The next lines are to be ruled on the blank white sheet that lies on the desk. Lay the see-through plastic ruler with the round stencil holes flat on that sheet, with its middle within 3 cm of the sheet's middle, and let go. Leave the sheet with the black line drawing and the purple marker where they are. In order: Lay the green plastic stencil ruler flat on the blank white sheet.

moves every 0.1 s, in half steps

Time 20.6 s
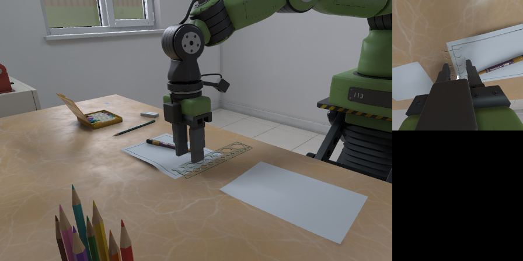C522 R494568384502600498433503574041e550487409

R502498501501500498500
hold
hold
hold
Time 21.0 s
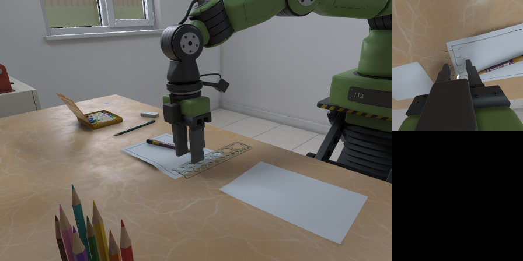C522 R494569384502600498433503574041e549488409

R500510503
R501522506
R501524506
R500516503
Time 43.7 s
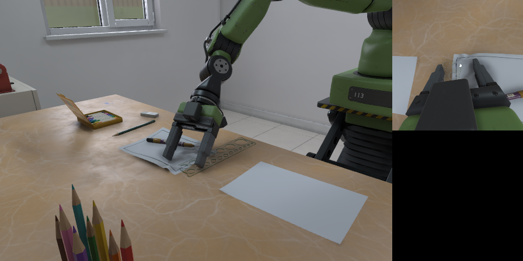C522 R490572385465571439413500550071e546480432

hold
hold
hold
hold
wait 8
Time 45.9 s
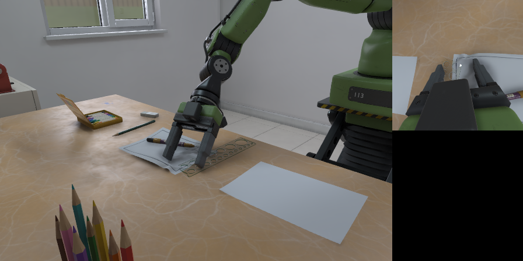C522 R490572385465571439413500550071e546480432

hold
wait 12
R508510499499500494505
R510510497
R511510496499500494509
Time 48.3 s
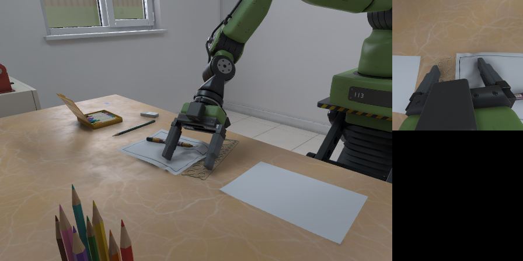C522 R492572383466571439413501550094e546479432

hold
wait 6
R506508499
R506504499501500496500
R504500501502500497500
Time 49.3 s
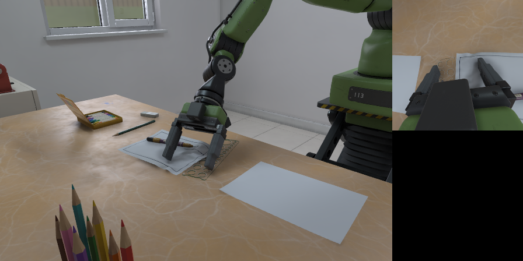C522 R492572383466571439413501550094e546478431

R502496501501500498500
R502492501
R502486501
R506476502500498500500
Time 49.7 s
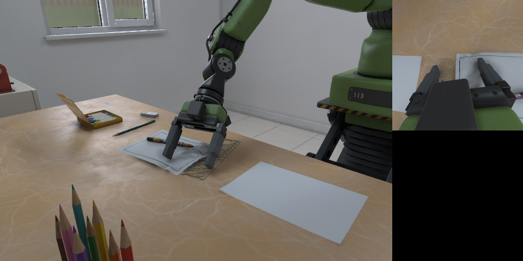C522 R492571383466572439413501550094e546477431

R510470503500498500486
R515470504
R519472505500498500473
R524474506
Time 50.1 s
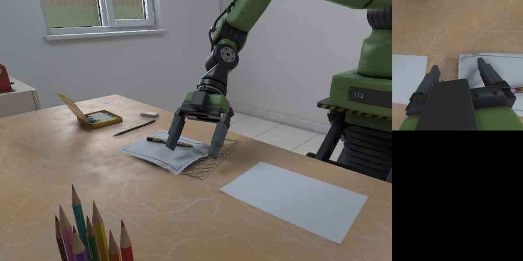C522 R495565384467572439413501549094e548471431

R526478505500498500460
R529482505500498500460
R531486506500498500460
R534490509
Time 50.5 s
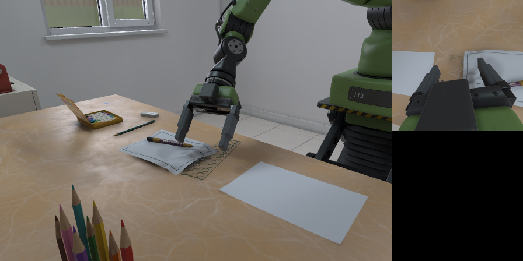C522 R500562385467572439412501547092e550466432

R534494509500498500460
R534500509500498500460
R533506510500498500460
R530510510500498500460
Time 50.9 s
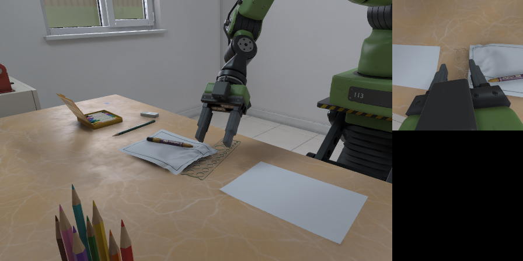C522 R507562387468572438412500547052e551464433

R525516510500498500460
R520526510
R514532511
R507528508500498500500
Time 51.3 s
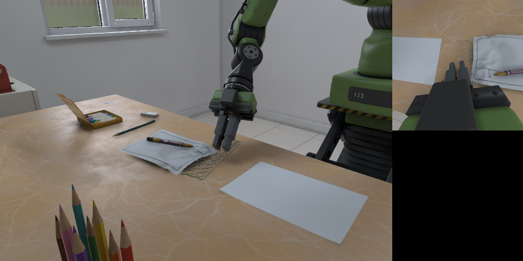C522 R511567389468572438411500546012e550467434

R504520505
R502512504
hold
hold
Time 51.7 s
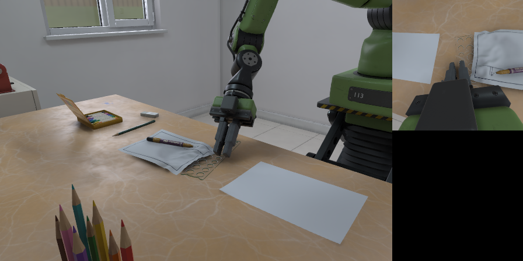C522 R511570390469572438411500545012e548470435

hold
R501498498502506501500
R501500496500510503500
R501502496
R502504501500502500500
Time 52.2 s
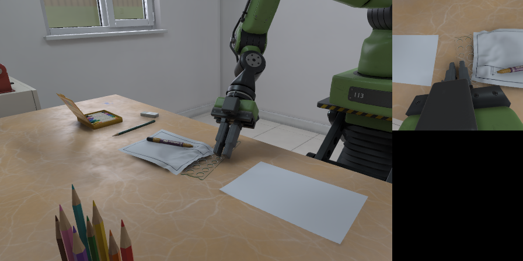C522 R511571389466572439413499549012e548470434

R500504503
R502504501
hold
hold
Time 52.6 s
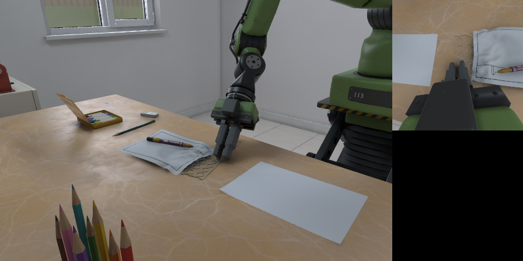C522 R511572389466572440413500549011e548471434

R502500501500500500497
hold
hold
hold
R499500502500500500497
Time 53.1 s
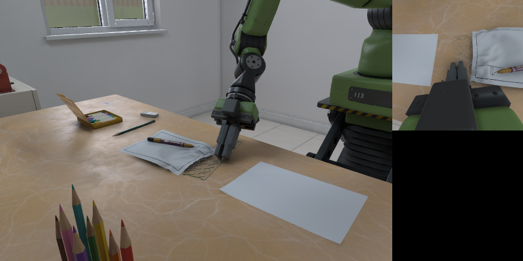C522 R511572389466572439413500549007e548471434

hold
R502500501
R502500501502500501509
hold
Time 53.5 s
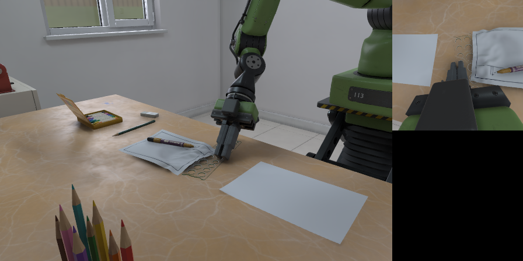C522 R511572389466572439413499549006e548471434

hold
hold
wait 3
R502498501
R502496501
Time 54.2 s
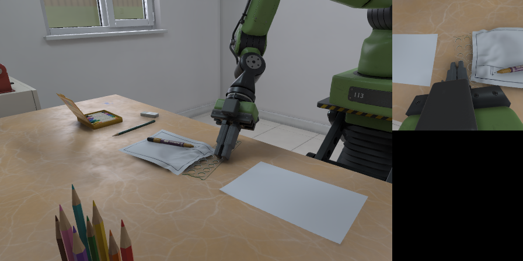C522 R511572389466572440413499549007e548471434

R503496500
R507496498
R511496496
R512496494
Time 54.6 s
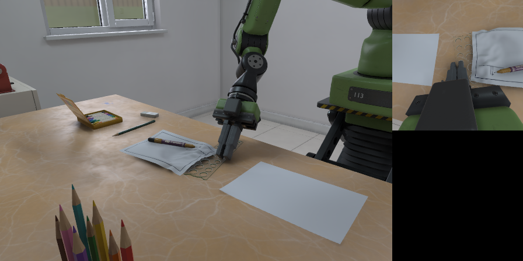C522 R512571389466572440413499549007e548470433

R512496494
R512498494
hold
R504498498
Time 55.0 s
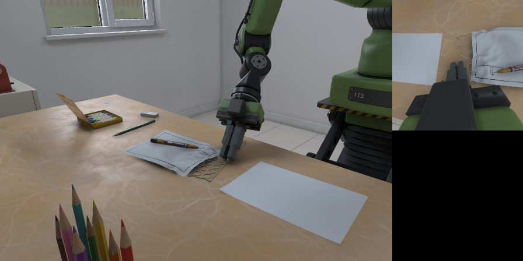C522 R514572388466572440413499549007e549470432

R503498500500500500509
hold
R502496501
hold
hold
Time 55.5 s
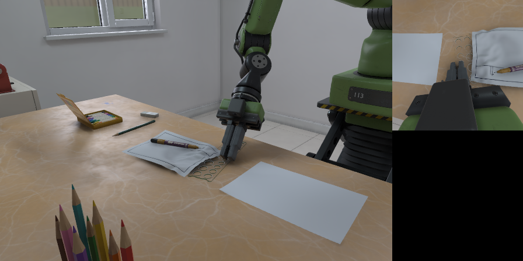C522 R514571387466572440413499549007e549469432

hold
hold
R502498501500500500504
hold
R502494501
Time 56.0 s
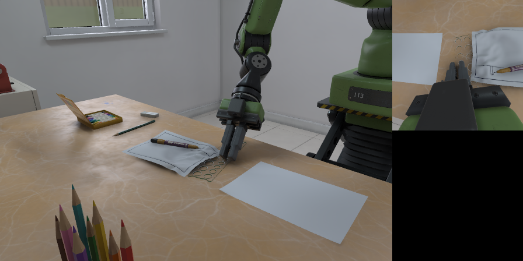C522 R514571388466572440413499549010e549469432

R500488500500498500500
R497482500500494500500
R494474501498490499500
R492470501498490499515
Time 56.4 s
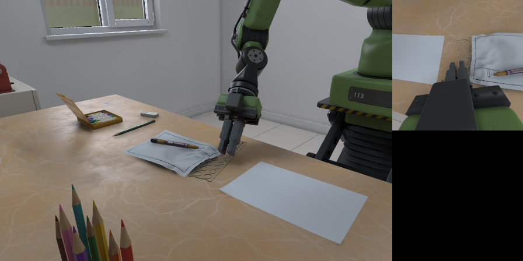C522 R513568387468572438411500546010e550467433

R486472499500488500500
R478478498500488500528
R473486499500488500500
R470496500500488500520
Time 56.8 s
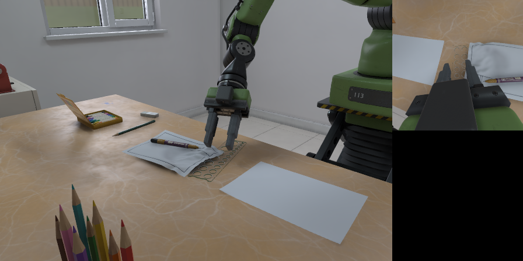C522 R509564387474572436407500538038e550466434

R471506498500488500500
R478516498500490500500
R486522499499492502500
R490522500499494502500
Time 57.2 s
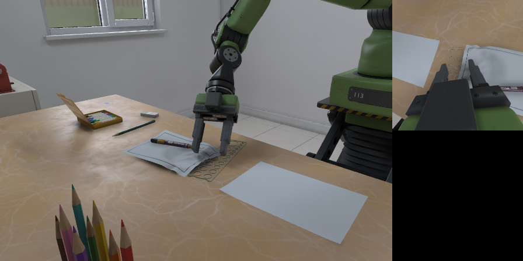C522 R504568387479572434405500530051e547473435

R494518501
R499512502500500500500
hold
hold
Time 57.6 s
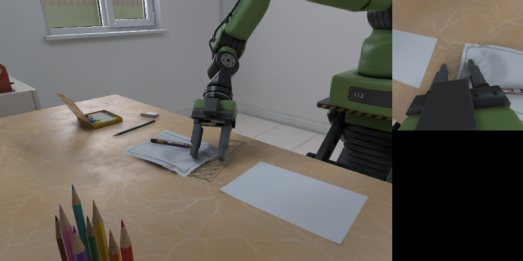C522 R503571387480572434404500530051e546476436

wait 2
R502500501
R502502501
R500506500
R501506498500500500504
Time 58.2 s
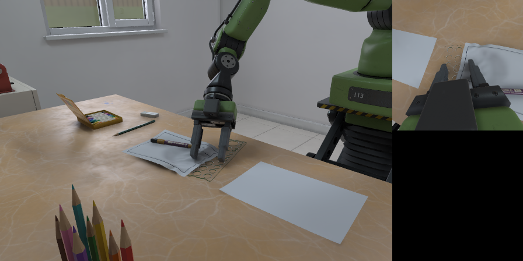C522 R503571387479572434405500530051e546477436

R500504500
R500504500500500500510
R499502502
R498502503500500500513
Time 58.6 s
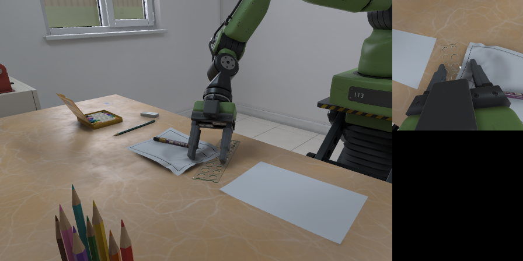C522 R503572387479572433404500530061e546478436

R498502503
R498502503501500498508
R498502503
R495502504501500498507
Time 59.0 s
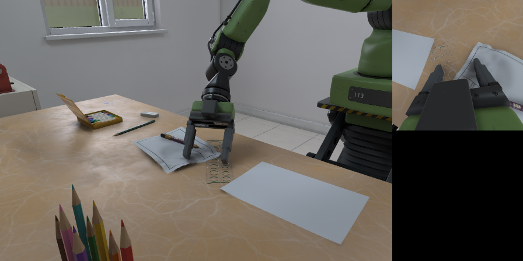C522 R502572387479572434404500529076e546478436

hold
R498502503500500497506
R498502503
R498502503500502497506
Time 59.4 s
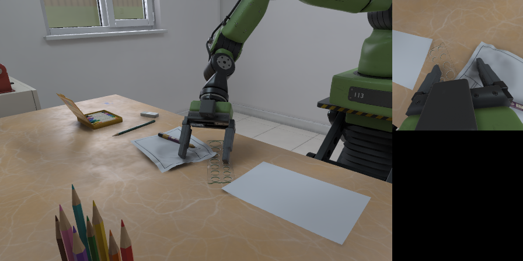C522 R501572387480572433404500529088e546479437

R498502503
R498502503
hold
hold
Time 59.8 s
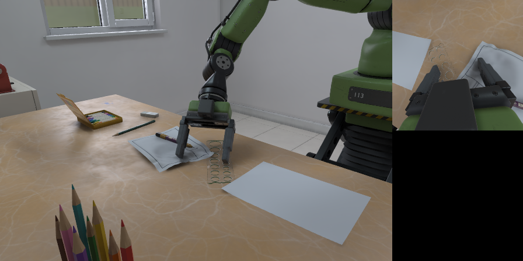C522 R500572388480572433405500530094e546479437

hold
R502498501
R502496501
R502492501
R502486501500496500500
R503476502500484500500
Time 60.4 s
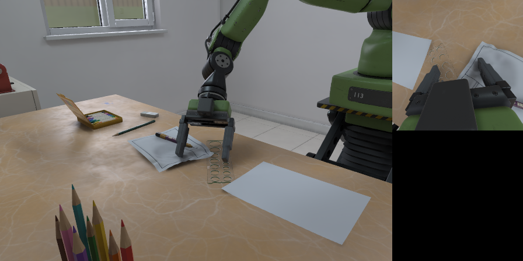C522 R500571388480572434405501530094e546478437

R508470506500470500479
R513470513498464499500
R517474521498462499469
R519484528500462497500
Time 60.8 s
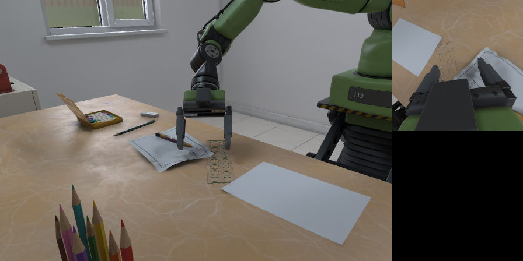C522 R501566390494572431400501510094e545481441

R521496529501462498460
R519510525498462499473
R514518518498464499500
R507514513500478500500
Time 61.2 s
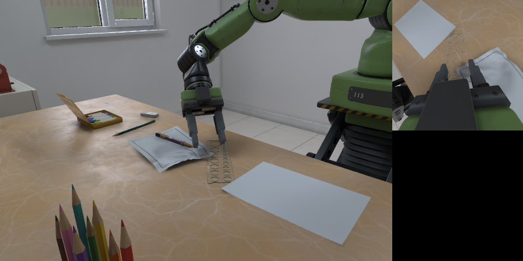C522 R505567395516572432402503479052e544494448

hold
R504498498500498500500
R504498498
hold
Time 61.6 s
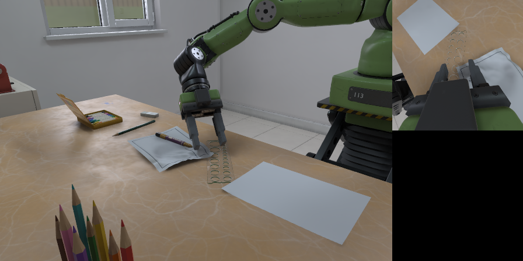C522 R506568396519572433403503475052e544497448

R502498501
R502506501
R503514500
R503514500
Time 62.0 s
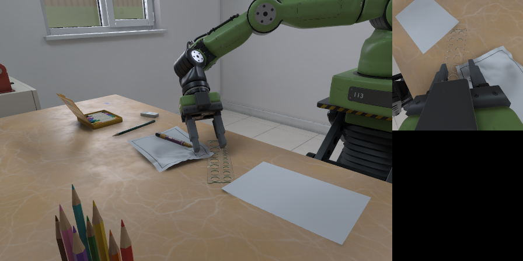C522 R506570396519572433403503475052e544499448

R502510501
R502506501499502502500
R503506500
R503504500
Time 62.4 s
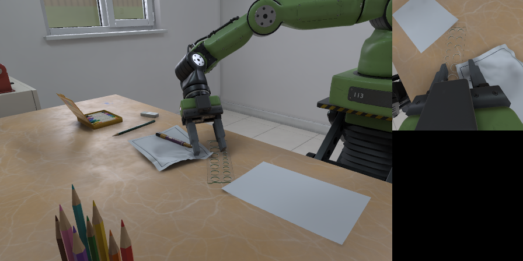C522 R506571396518572433403502476052e544500448

R504506498
hold
hold
hold
R503506500502500501505
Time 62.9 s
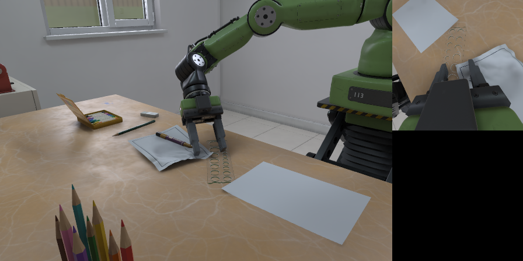C522 R506571396518571432403502476052e544500448

R501506498
R501506498500500500509
R501506498500500500500
R501506498502500501513
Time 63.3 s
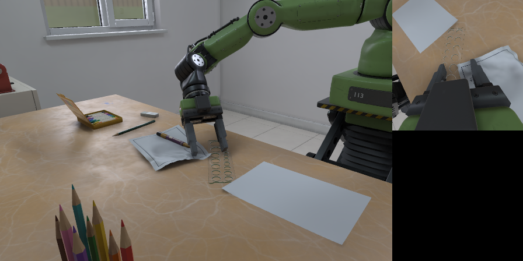C522 R505571396518572432403501476066e544501448

R501506498
R501506498500500500506
hold
hold
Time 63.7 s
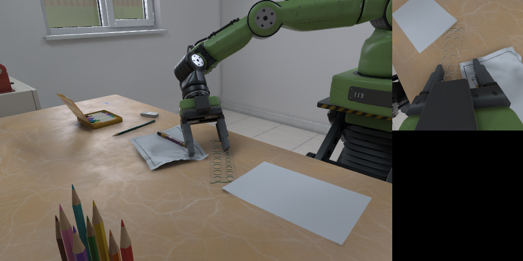C522 R505571396518571432403501476072e544502448

R501506498502500501500
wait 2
R502500501
R502494501
R502488501
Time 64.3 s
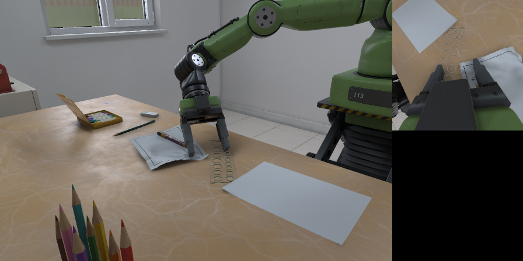C522 R505571396518572433403501476072e544501448

R503482500
R504476495500506500500
R503470490500514500470
R502472484499516502500
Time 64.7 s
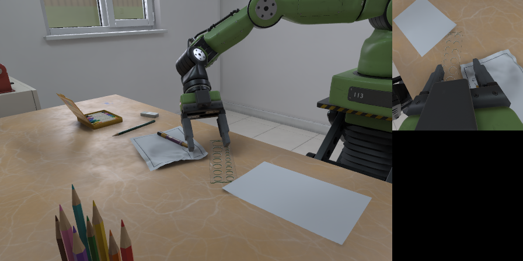C522 R505567395515572432402502480072e544493447

R504478478500516503460
R505490474502516501460
R505502474500516500460
R503516480500516500462
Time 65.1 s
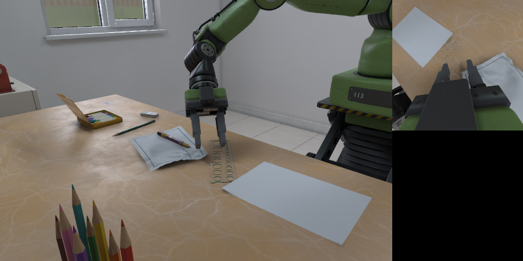C522 R506565389506572431400501492037e545484441

R503524487500516500500
R502522494499514502500
R503518500502510501500
R503510502502506501500
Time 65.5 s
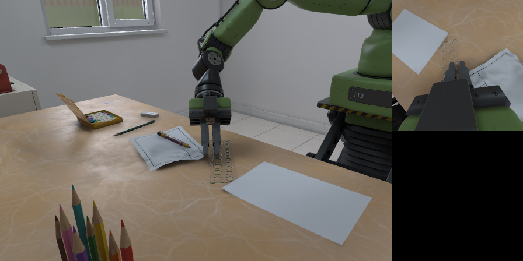C522 R506570388499572431400501501013e545483438

R502506501
R502504501
R502502501
R502500501
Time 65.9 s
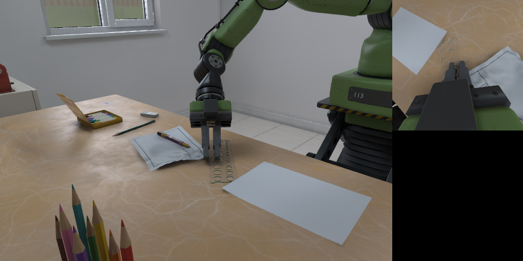C522 R506572388498572431400500502013e545484438

hold
hold
R502498501500500500497
hold
R502500501500500500496
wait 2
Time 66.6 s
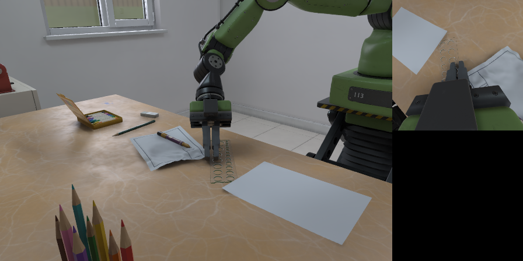C522 R506572388499572431400500502008e544484438

R501500498500500500497
hold
hold
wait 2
R502500501500504500500
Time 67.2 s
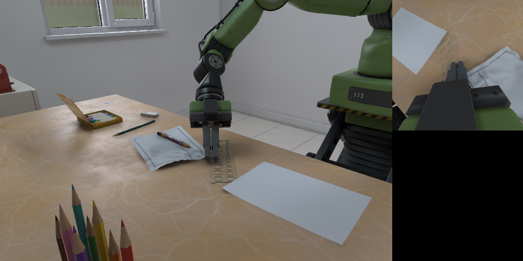C522 R506572388498572430400500503006e544484438

R502500501500510500500
R502500501500516500500
R502500501500522500500
R500500500500526500500
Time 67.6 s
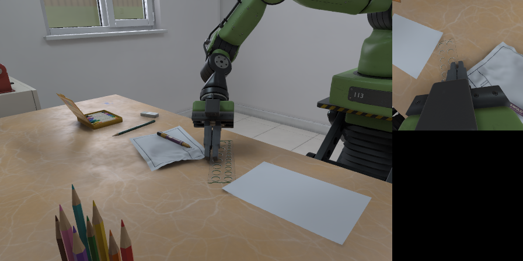C522 R505572388489571431401500515006e545481438

R501500498501528498500
R503500500501528498500
R503500500500524500500
hold
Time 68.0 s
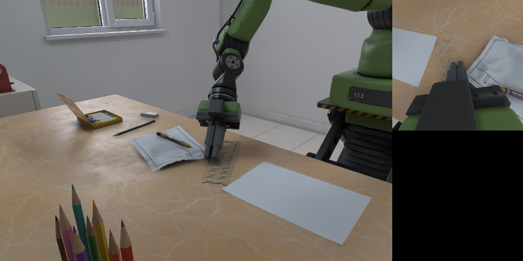C522 R505572388477572434406500533006e546476435

hold
hold
R500496500501502498500
R500492500500504500500
R501484498
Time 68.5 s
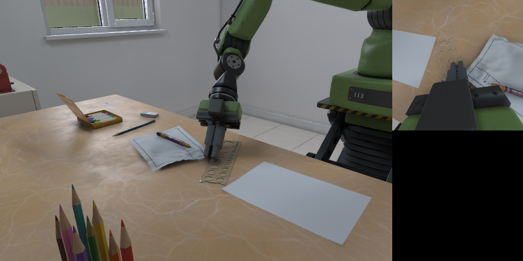C522 R505571388476572435406501534006e547475435

R503480500
R504474498
R504470498
R504478498
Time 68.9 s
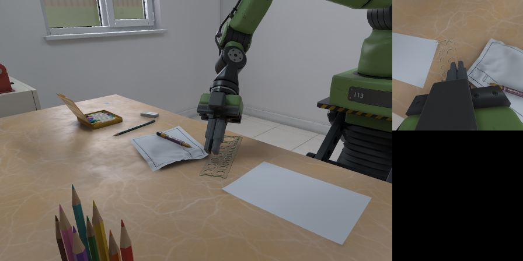C522 R506567388476572435406500535006e548471434

hold
hold
hold
R518492481500484500500
R535488461500468500500
